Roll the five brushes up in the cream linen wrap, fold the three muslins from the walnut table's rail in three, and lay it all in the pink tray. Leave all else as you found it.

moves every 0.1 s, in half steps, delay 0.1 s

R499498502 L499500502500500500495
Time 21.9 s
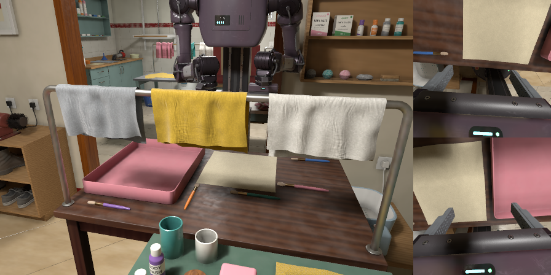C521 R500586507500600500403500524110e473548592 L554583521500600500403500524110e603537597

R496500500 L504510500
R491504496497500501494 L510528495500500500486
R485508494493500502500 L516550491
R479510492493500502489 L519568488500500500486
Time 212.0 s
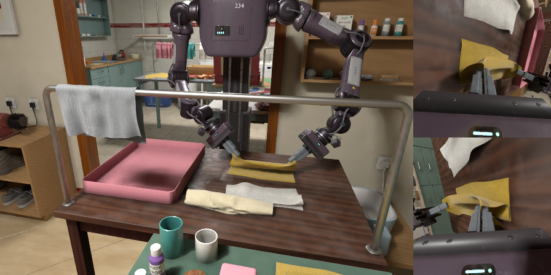C521 R529617499562565457439575525002e465557602 L577617485425566491434425507002e647515542

R491518484513518494500 L497516484515482499500
R490520486513518494500 L497516484513482499500
R492522488514518492500 L499518487513482499500
R493518491511516493500 L500516489513484501500
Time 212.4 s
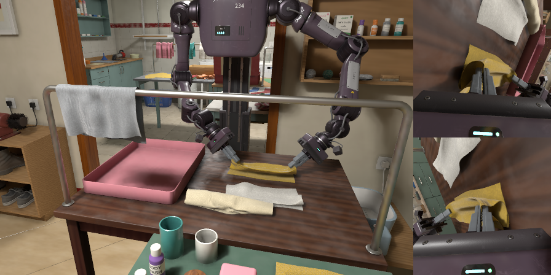C521 R528622496560566455447575540002e469557600 L576621482426567489434426489002e644519541

R494514493508514495500 L499512491510486502500
R493510495506510496500 L500510494506490500500
R493508497503508499500 L501506496503494499500
hold
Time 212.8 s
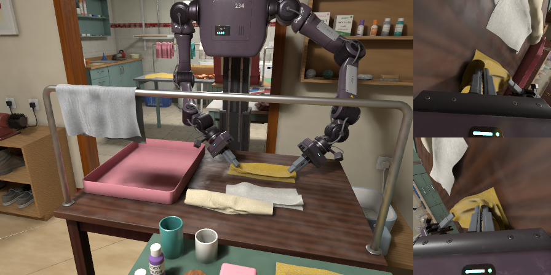C521 R528625494559567454454574549002e472558598 L575625480427567487437426478002e642523541

L502498501501498498500
R495498502500500500500
hold
L502498501498500499500
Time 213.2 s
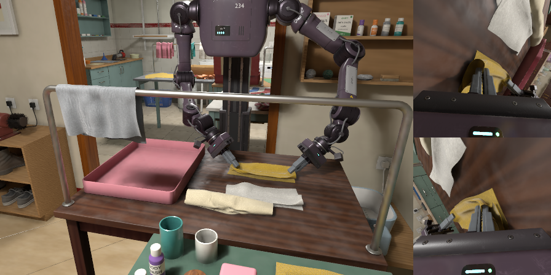C521 R528625494559566454455574550002e472558598 L575625480427567487437426476002e641523541

R499498502500500500500 L499498502500500500500
hold
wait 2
R499498502 L499498502
hold
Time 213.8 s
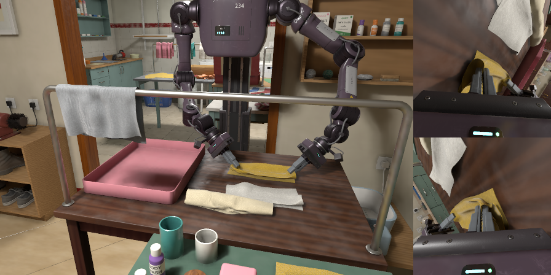C521 R528625494559566454455574550002e472558598 L575625480427567487437426476002e641523541

hold
L499498502500500500500
R497498503500500500510 L499498502500500500507
R495498502500500500507 L501496503
R493498502 L504494501498500499500
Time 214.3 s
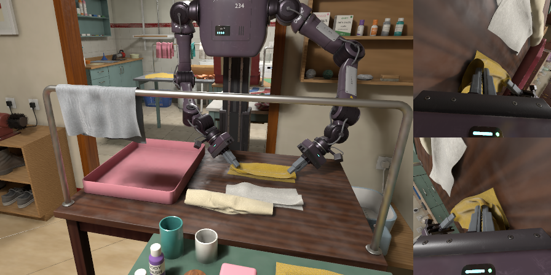C521 R528625494559566454455574550002e472558598 L575625480427567488437426476002e641524541

R493498502499502502500
R499498504 L499496502498500499500
hold
R499498502500500500508 L499498504500500500508
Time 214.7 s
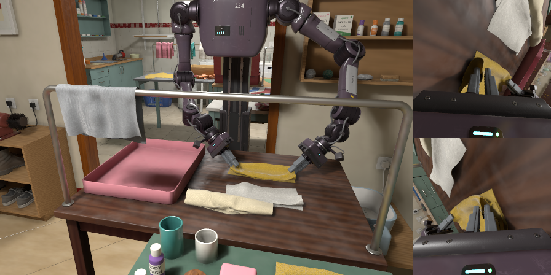C521 R527625494558567454455574550008e472558598 L576624479427567487437426477008e642523541

R499498502
R499496502 L497498503
hold
hold
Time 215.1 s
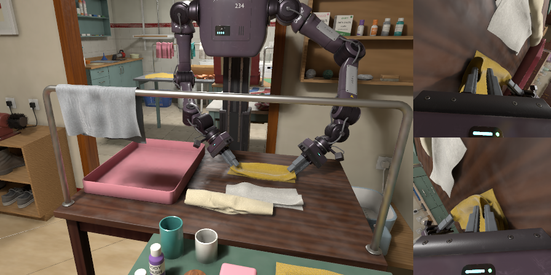C521 R527625494558567454455574550016e472558598 L575624480427567487437426476016e642523541

R496498505 L504496501
R491498507 L510496502
R483498511 L516496502
R478496513 L520496503
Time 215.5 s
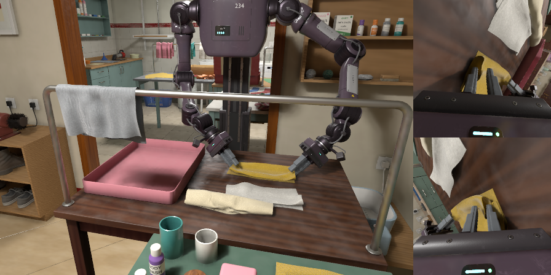C521 R526625494558567454455574550016e472557599 L577624480427567487437426476016e642522541

R475494514 L525494503
R475492516 L526492504
R477488515 L525486503
R482480513500500500503 L520480503500500500503
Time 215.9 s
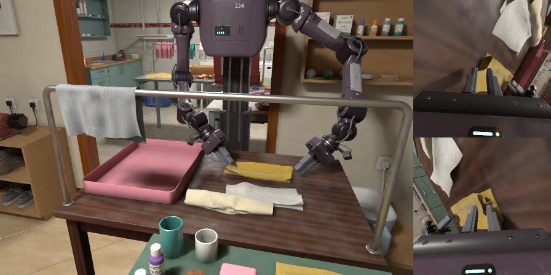C521 R521623497558567454455574550016e469557602 L583623480427567487437426476016e643520542

R488474510 L514474503
R488472508 L509470504
R490472509 L509468505
R490470509 L509468505
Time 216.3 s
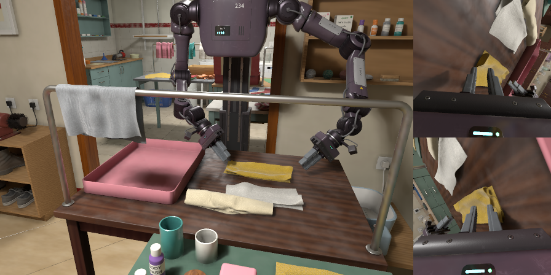C521 R518618499558567454455574551019e468556605 L586617480427567487437426476019e646516543

R490468509 L509470504
R490470509498500499503 L509470504
R490474509 L509472504
R493478508 L507476505500500500503
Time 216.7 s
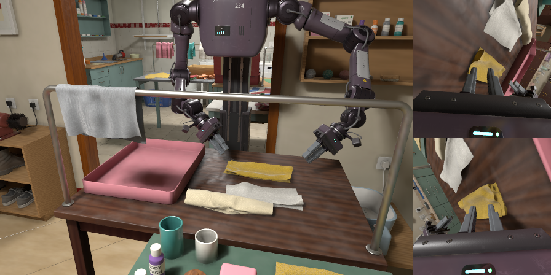C521 R516611501558567453455574550022e466556608 L588611480427567487437426476019e650510544

R494482504 L505480504
R496486505 L503486503
R497492503 L501492503
hold
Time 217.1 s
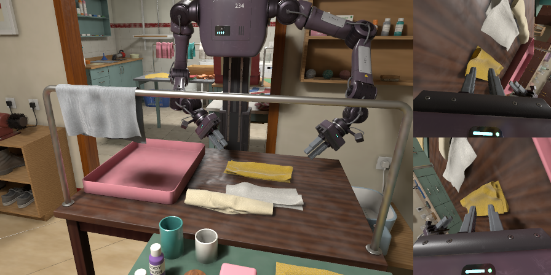C521 R515608502558567453455574550022e466555610 L590607481427567487437426476022e651506544

hold
L499498504
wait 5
R498500499 L498498499
R496500499
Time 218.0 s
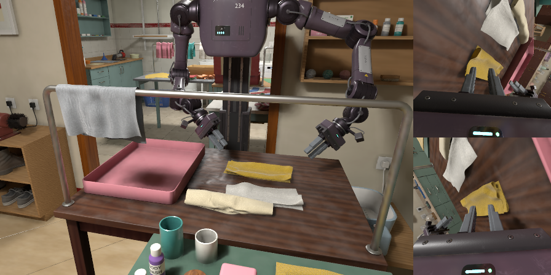C521 R515608501558567453455574550022e466555610 L590607481427567487437426476022e651505544

L497500501
hold
hold
R485488499495496502500 L485488499494504500500
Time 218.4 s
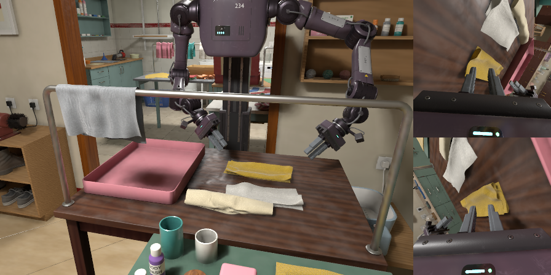C521 R515608501558567453455574550022e465555609 L590607480427567487437426476022e651506544

R469478492490494505500 L470478495487508501500
R451468488482492508500 L457468490480510501500
R440460484477488510500 L445460486474512501500
R432454481472486511500 L438452483469516503500
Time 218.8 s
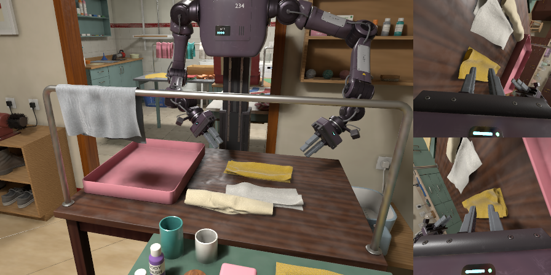C521 R509604499557565450450576542022e461555609 L584604479426565485436424486022e651505544

R429450479472486513500 L434450482469516503500
R429450479472486513500 L432450481469516503500
R427448479472486513500 L432452483469518503500
R427450479472488513500 L431452480469516503500
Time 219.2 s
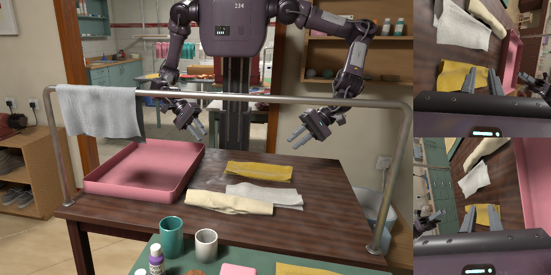C521 R493593494557559443439577520022e451552609 L570593474422559479438423512022e651505544

R425454478472488513500 L429452479469516503500
R424456475474488514500 L425454478470516501500
R421458472475488516500 L424458475470514499500
R419462471477490517500 L422462475470512499500e475534476
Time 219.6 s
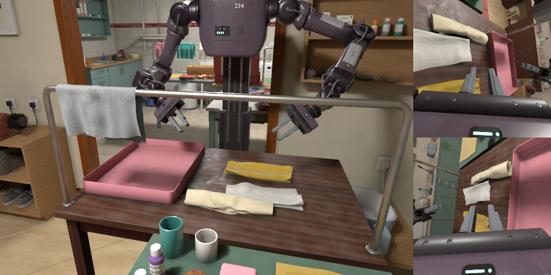C521 R477583489557553437431572497022e441549607 L554583469418553476442428538022e649510541

R417462471477490517500 L419462471470512499500
R418466469478492517500 L416464468471510498500
R417468466478492517500 L413468469472510496500
R415470466478492517500 L412468467472510496500
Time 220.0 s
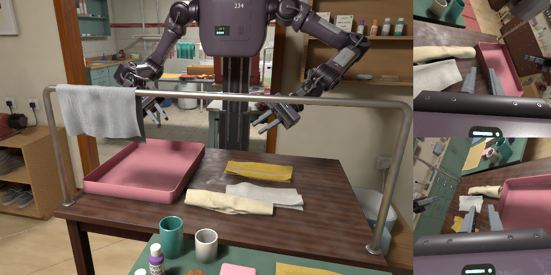C521 R458575481555549432423560480022e432545602 L536575462417548472446440559022e642518536

R414470467480494518500 L413468465474508496500
R416470468480494518500 L412466467474508496500
R417468466480492518500 L414466467472510496500
R417468466480492518500 L414466467471510498500
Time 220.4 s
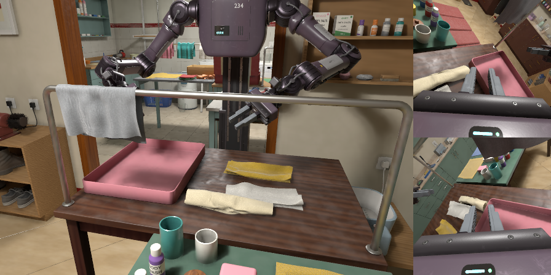C521 R439568473553545428417545467022e424539595 L516568454416544469449455574022e630527526

R417468466480494518500 L415468466473508498500
R417470466480494518500 L412468467474508496500
R418468467480492520500 L414468467472510496500e427498451
R418468467480492520500 L417468466472510496500e426492453
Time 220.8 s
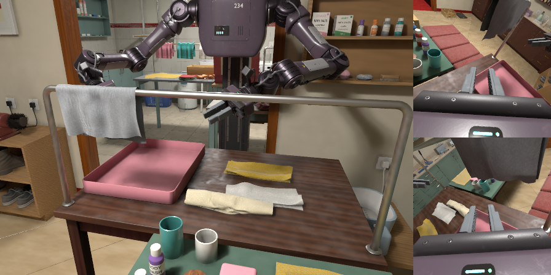C521 R420562465551541425414527456022e416531585 L495561446414539466454474585022e615531517

R420468468480494518500 L418468467474508496500e425490456
R433472473484494515500 L429472473477506498500
R446476478487496512500 L444476479481506499500
R463482486489498511500 L461480485485504499500
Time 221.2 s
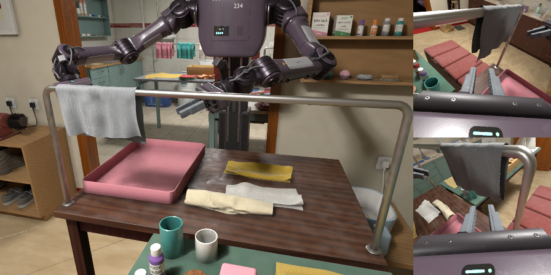C521 R402556457551536422415508448022e411520572 L477555438413535465460493591022e599529508

R478486492493498508500 L476486491490502498500
R492492499 L490492498
hold
R507498503
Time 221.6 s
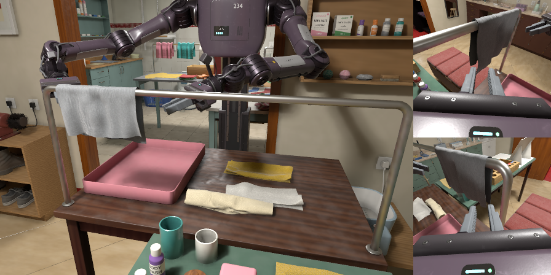C521 R395553455550534421415500447022e410513565 L470552435413533464462501593022e593528505

hold
L504500501
hold
R507496505
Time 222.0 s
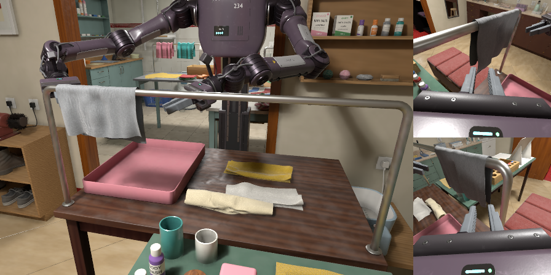C521 R395553454550535421415501447022e410513565 L470552435413533464462500593022e593528505

R511496506
R512496507
hold
hold
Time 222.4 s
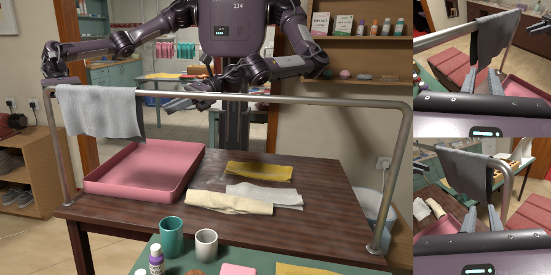C521 R396553455550535421415501447022e410514566 L470552435413533464462500593022e593528505

hold
R507496498498500499500 L498498499
R511496493 L493500497
R512496490498498499500 L489502494499502502500
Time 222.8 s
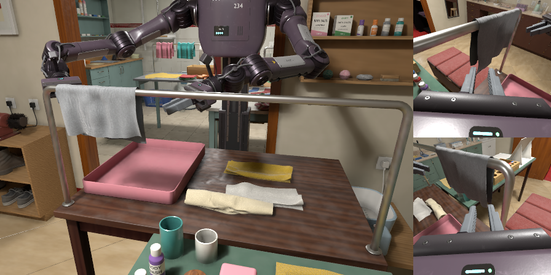C521 R396553454550534421415501447022e410514566 L469552435413533464462500593022e592528505

R514496486498498499500 L486502492
R515494482498498499500 L482502491
R515494482496498499500 L480502490499500502500
R515494482 L482502491
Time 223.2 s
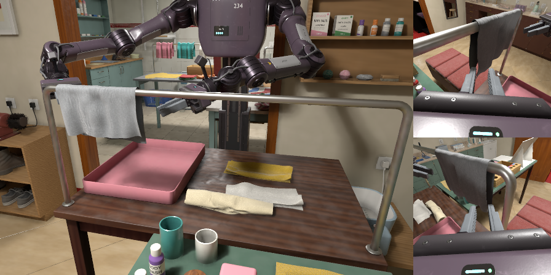C521 R398553450552533421416501446022e412512561 L465553433412532465463500593022e588527504

R517494483498498499500 L481504493
R520494482496498499500 L482504491499500502500
R516492480 L483504489
R519494484498500499500 L479502492
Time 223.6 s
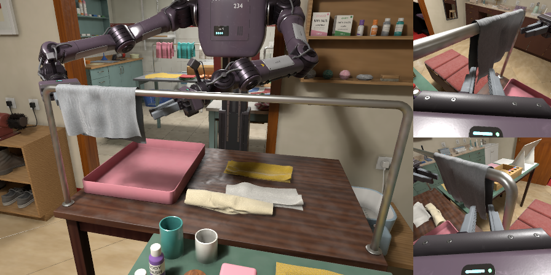C521 R400552445553530421417500444022e414508553 L461555430412531465463500593022e582526503

R520492486 L479500494
R524496488 L478500496
R526496488e515496478 L477498498
R526496493e512498481 L481498499
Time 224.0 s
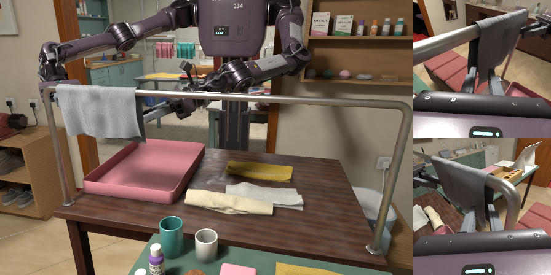C521 R403552440553529421417500444022e416506549 L455556428412531465463500593022e575524502

R523494496e506502489 L485498499
R520496499e507502494 L491496501
R516496502e505500493 L495496502
Re505498493
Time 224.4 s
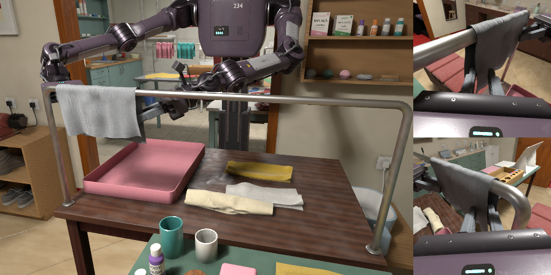C521 R406552438553529421417500444022e418507547 L451556427412531465463500593022e570523502

hold
hold
R508496507500500500493 L503498503500500500494
L503498503
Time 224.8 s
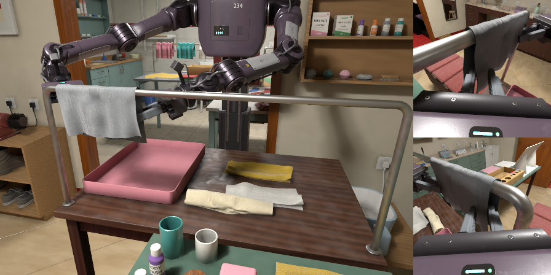C521 R406552437553529421417500444022e418507547 L450555428412531465463500593022e569523502

R508496507499500502493
hold
R510496508500500500500
hold
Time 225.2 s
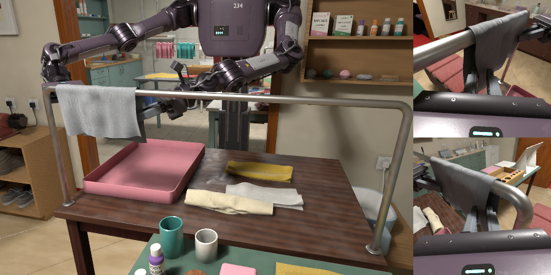C521 R406552437553529421417499444015e418507547 L450556428412531465463500593016e569522502

R509494505500500500495 L506498502499500502495
R507494505
R507494505500500500492 L504498500500500500497
R507496505 L504496500
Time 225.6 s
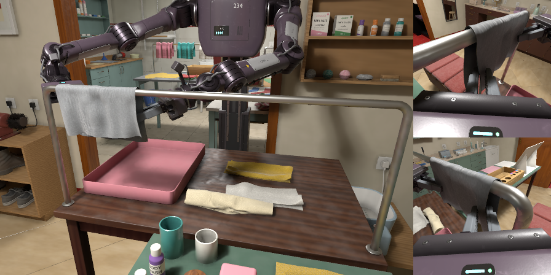C521 R406552437554529421417500444013e418506547 L450556427412530465463500593007e569523502

R504494506500500500494 L504496500500500500495
R504496506500500500494 L504498500
R505496504500500500494 L504498500
hold
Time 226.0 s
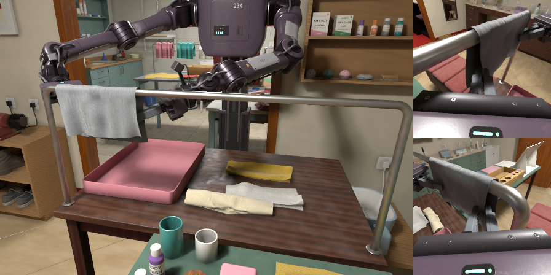C521 R405552437554529421417500444012e419505545 L451556426412531465463500593002e569522502

hold
hold
hold
R508496507
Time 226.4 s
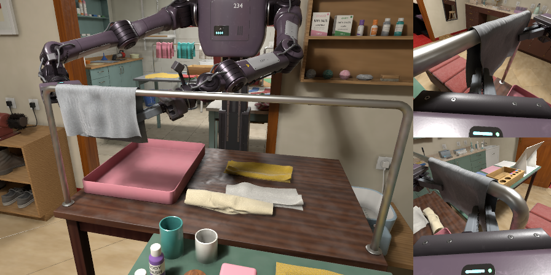C521 R405552437554529421417500444012e419504545 L451556426412531465463500593002e569522502

R506496507 L504496501
hold
hold
L505498504
